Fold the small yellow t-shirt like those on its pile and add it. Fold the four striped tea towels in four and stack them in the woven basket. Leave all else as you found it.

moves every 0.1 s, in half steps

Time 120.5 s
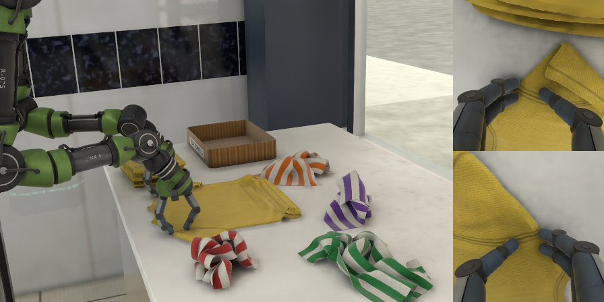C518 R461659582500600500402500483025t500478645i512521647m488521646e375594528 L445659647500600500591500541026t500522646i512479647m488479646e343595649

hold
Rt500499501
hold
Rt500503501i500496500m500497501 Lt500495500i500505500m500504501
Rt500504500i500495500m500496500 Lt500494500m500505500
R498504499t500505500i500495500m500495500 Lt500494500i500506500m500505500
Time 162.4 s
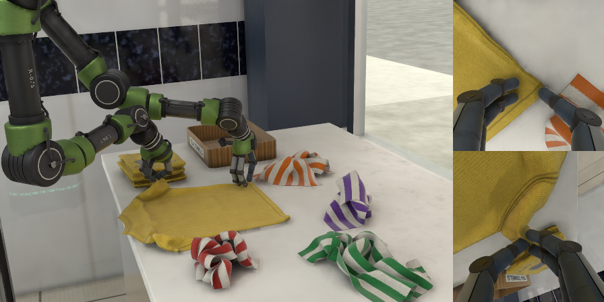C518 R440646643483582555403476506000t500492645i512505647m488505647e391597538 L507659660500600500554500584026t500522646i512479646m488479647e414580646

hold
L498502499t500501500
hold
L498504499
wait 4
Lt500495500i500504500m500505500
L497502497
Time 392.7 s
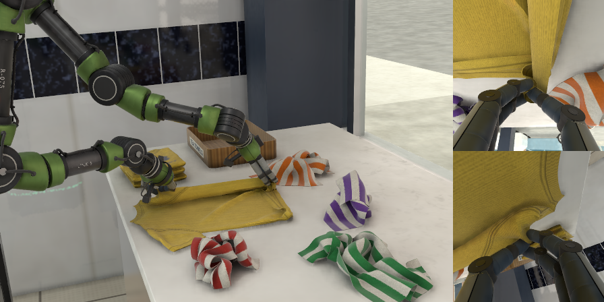C518 R445649624490564576404474510000t500493644i512505647m488496644e374593523 L525651637550586506494497600000t500506646i512498647m488494648e418575634

R507518475 L497516490494484500500
R506518476 L497516490496482499500
R506520476 L497516490496482501500
R504520478 L497514490496482501500
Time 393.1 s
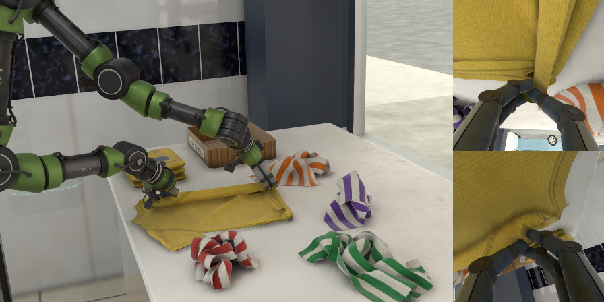C518 R446652620490564576404474510000t500493644i512505647m488496644e372593524 L525654636550586508485500599000t500506646i512498647m488494648e423570632

R504514484 L498510494
hold
hold
L496498501
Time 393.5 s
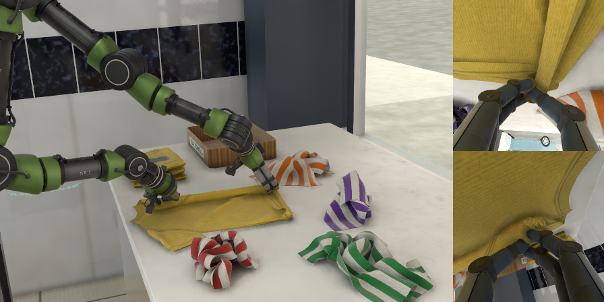C518 R447654618490564576404474510000t500493644i512505647m488496644e371593524 L525655635549587509479501598000t500506646i512498647m488494648e428564630

hold
hold
Rt500521488m500489493 L496498501499500498500i500518490
R498500501500498500500t500513493i500489493m500497497 L496498501501502496500t500485491i500509494m500514493
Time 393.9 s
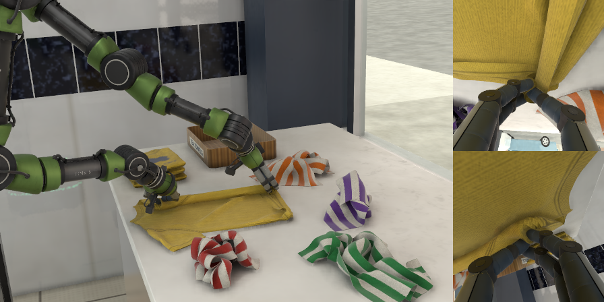C518 R447654618490565576404474510000t500493644i512505647m488497644e371593524 L525655635549587509479501598000t500506646i512498647m488494648e428564630

Rt500496499i500505498m500513501 L494498502501504496500t500503497i500492498m500497497
R498498501t500485501i500516499m500523502 L494496502500504494500t500515500i500484500m500485499
Rt500482502i500517500m500519502 L494496502500504494500t500518500i500485500m500483499
Rt500483502i500515501m500517502 L494498502500504494500t500520502i500481502m500483501
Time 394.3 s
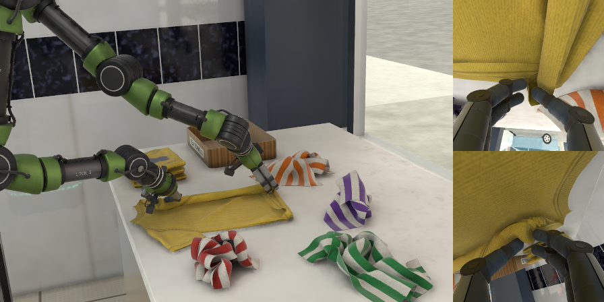C518 R447654618490565576404474509017t500482645i512517646m488514645e371593524 L524655635551585509481501598014t500517645i512487646m488484646e424569631

R498498501502500499500t500493501i500507501 L492498502501504496500t500509501i500489501m500492500
Rt500499500i500502500 L494498500499504496500t500502500i500494500m500498500
R499498498 L493498498498504494500i500499500
R499496496 L494498493498504494500
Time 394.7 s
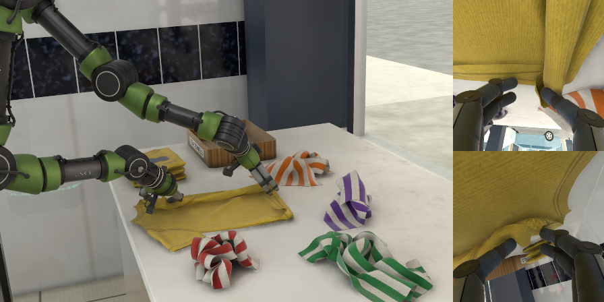C518 R447654618490564576404474509031t500475645i512523646m488522646e371593524 L524655635553584507483502599031t500525645i512477646m488476646e420572632

R498496494 L495498491498506494500
R498494494 L494498487498506494500t500496499i500503499m500503499
R499494490 L495496483498506494500t500494499i500504499m500504499
R501492487 L496496478498504492500t500495499
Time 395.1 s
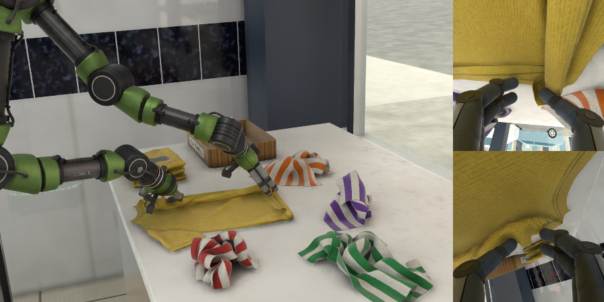C518 R447653617490564576404474509030t500475645i512523646m488523646e370593524 L523655633556583505486503599026t500522644i512479646m488478646e417575632

R501490481 L494498473t500502501i500498501m500499501
R500486479 L495498468498502494500
R501484475 L497498466496502495500t500504501
R501484475 L497498466496504495500
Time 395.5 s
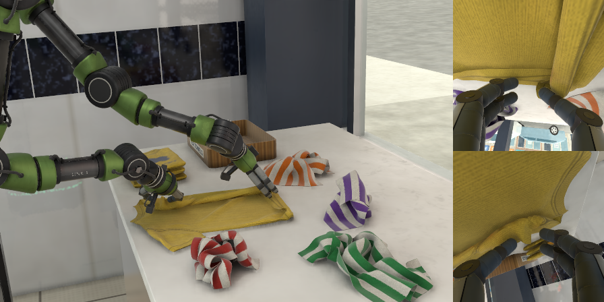C518 R448651614490564576404474509030t500475645i512523646m488523646e368592524 L523655628559581504488505599028t500523645i512478647m488478647e415576631

R503484474 L497498466m500499500
R502484477 L497498468497504497500
R501488483 L497498476
hold
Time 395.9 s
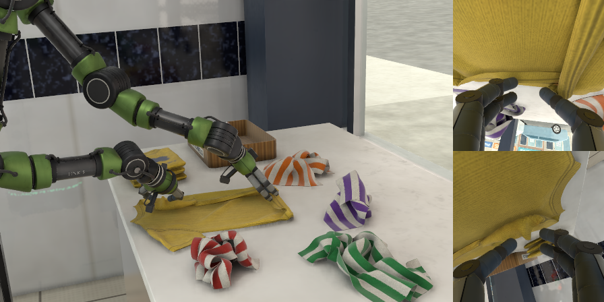C518 R448649610490564576404474509030t500475645i512523646m488523646e365591525 L523655623560580501489506599029t500524645i512477647m488477647e415576629

L498496494499500498500
R498498499
hold
hold
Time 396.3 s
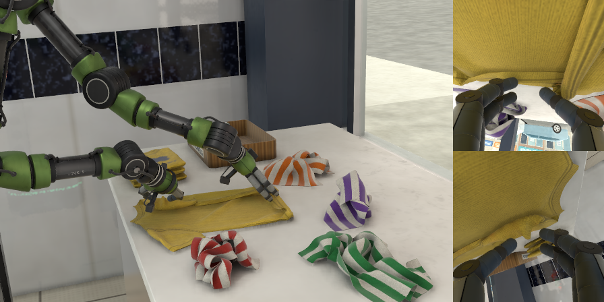C518 R448649609490564576404474509030t500475645i512523646m488523646e364591525 L523655622561579501490507599029t500524645i512477647m488477647e415576629

R502472477490506501500 L491478498502508508500
R505444453482510503500 L486458494504514513500
R508422431476516503500 L479438491507522519500
R511416422474518503500 L473432493508526521500
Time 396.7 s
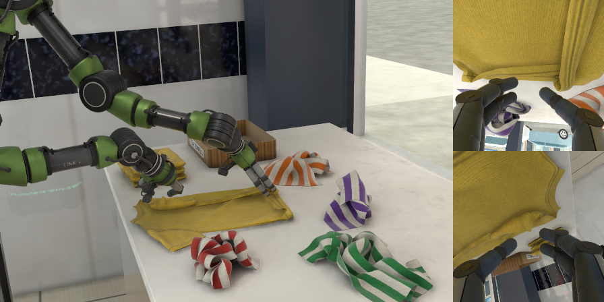C518 R450641602493570571405474516030t500475645i512523646m488523646e362590525 L521649621555583499497504600029t500524645i512477647m488477647e412578630

R519424414476520505500 L463432496508530521500
R528432409478520504500 L451436503507534519500
R535440405481520505500 L442440508507538519500
R539444404481520505500 L438440509507540517500
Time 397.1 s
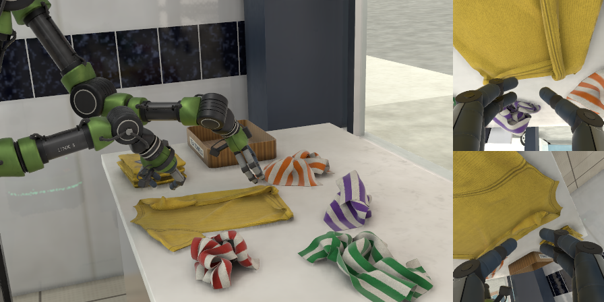C518 R454631588498577563408474529030t500475645i512523646m488523646e358589529 L514639621545589493515500599029t500524645i512477647m488477647e405583632

R541444403483522505500 L436440510507540517500
R540448408485520504500 L438444509506538515500
R528460432488516503500 L454458507505528511500
R516478460 L472474504504518505500
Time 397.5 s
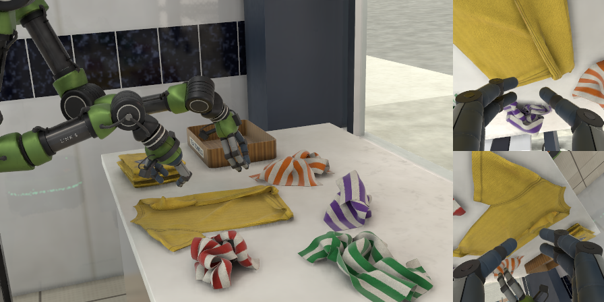C518 R460624575503582558412474540030t500475645i512523646m488523646e359591536 L505631622537592488533499594029t500524645i512477647m488477647e397588636

R506490484
hold
hold
hold
R521496471498502501500 L485500483501504502500
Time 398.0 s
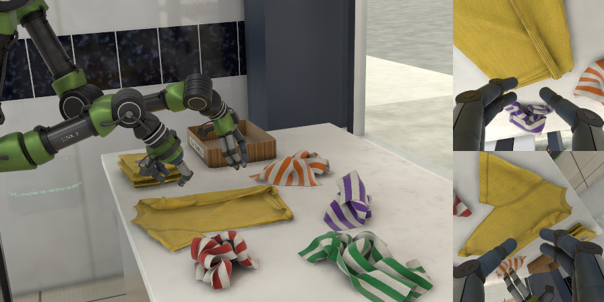C518 R461623573503582557413475541030t500475645i512523646m488523646e360591537 L505630623536592488535498594029t500524645i512477647m488477647e395589636

R544492444499502502500 L474500466501510504500
R564488419499504502500 L461500451502514506500
R572488409499504504500 L458498446502516506500
R573486406497504505500 L457498444502518506500
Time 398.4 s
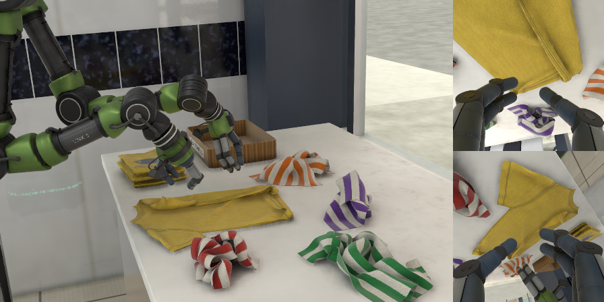C518 R469622564503583556414473543030t500475645i512523646m488523646e369594542 L500631617533593487541498591030t500524645i512477647m488477647e393590635

R575486404497506505500 L457498444502518506500
R573486406497506505500 L455498444502518506500
R573486406497506505500 L455498444500518506500
R573486406497504505500 L455498444500518506500
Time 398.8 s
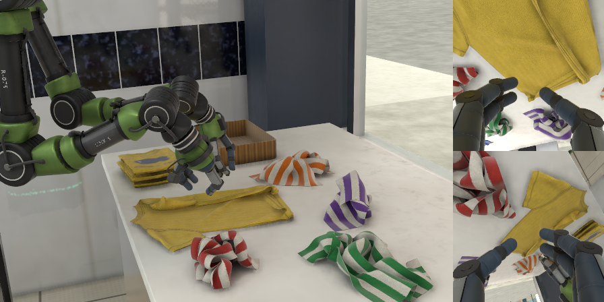C518 R481620549502583556416471546030t500475645i512523646m488523646e385597543 L493631608529595485549499587030t500524645i512477647m488477647e389591634

R573486406497506505500 L457500444502518506500
R574486408497506505500 L454502440502518508500
R573488413497508505500 L453508436502520508500
R572490424499510504500 L446518428500522508500
